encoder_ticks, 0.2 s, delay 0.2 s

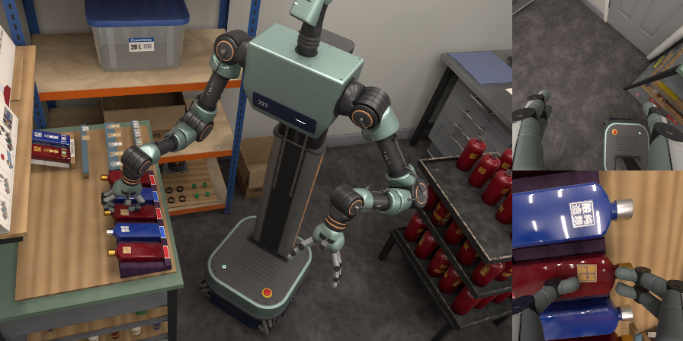R joints 11 12 95 1 -94 45, 520 -345 87, 20 -19 -96, 67 -69 27, 44, tips 0 -31 129, 12 30 131, -12 30 131. L joints -10 41 137 32 -92 119, 421 310 212, 43 0 -90, 0 -100 0, 126, tips 0 75 145, 12 -74 147, -12 -74 147. Torso joints 785. Base. Camera 1209 422 1331, -65 -29 -71, -52 85 13
2174,2181,3133,2059,974,2559,44,0,-31,129,12,30,131,-12,30,131,1929,2513,3606,2412,997,3399,126,0,75,145,12,-74,147,-12,-74,147,785,0,0,2048

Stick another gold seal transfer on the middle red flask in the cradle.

2164,2191,3143,2069,973,2562,45,0,-32,129,12,30,131,-12,30,131,1929,2514,3606,2412,997,3400,126,0,75,145,12,-74,147,-12,-74,147,785,0,0,2048
